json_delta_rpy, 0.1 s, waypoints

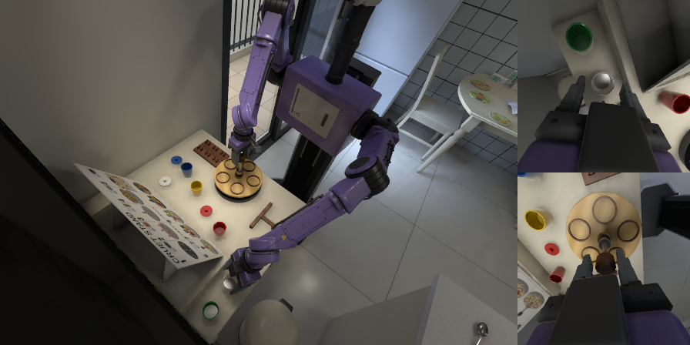R 415 -87 168, 0 0 -100, -100 -1 0, 45. L 718 208 82, 34 -16 -93, -42 -91 0, 65. Base. Camera 874 325 885, -51 -35 -79, -69 71 14

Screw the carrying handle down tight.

{"right": {"position": {"x": 0.1, "y": -0.4, "z": -0.4}, "rotation": {"roll": -0.2, "pitch": -0.4, "yaw": 44.3}}, "left": {"position": {"x": -0.1, "y": 0.1, "z": -0.3}, "rotation": {"roll": 0.4, "pitch": 0.5, "yaw": -0.4}}}
